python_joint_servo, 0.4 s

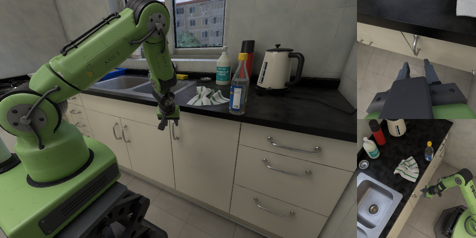R joints 36 54 24 118 -7 -13 -50, 478 -44 751, 52 24 -82, 42 -91 0, 40. Torso joints 123. Camera -108 -445 1122, 76 47 -45, 50 -86 -6
arm.servo_j([0.632, 0.936, 0.426, 2.064, -0.120, -0.225, -0.874])
arm.gripper.move(0.040)
torso.move(0.123)

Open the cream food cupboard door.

arm.servo_j([0.548, 1.092, 0.409, 1.926, -0.093, -0.260, -0.864])
